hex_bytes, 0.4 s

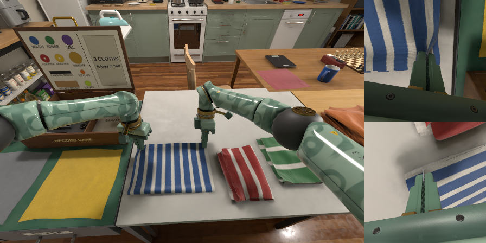R 91 506 362, 0 92 -39, 7 -39 -92, 2. L -169 504 347, 6 99 -9, -96 8 25, 2. Base. Head 0 46. Camera 1294, 0 72 70, 100 0 0

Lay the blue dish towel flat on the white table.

7FC7FE7FC800800800CD68067FC7FD807801802CE4800800800800800
